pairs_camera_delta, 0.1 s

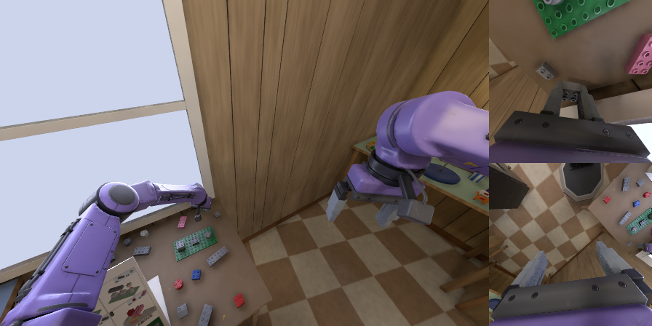R 242 114 352, 0 79 61, -99 -8 10, 94. L -207 247 882, 3 56 83, -99 -9 9, 31. Base. Camera 795, 0 -79 -61

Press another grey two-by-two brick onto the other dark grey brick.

R: position x=-1 y=+0 z=-1 rotation rx=+0.1 ry=+0.0 rz=+0.0 | L: position x=-15 y=+38 z=-58 rotation rx=-0.7 ry=+20.6 rz=+15.4 grip=-11 | base forward=+0 left=+0 turn_left=+0.0
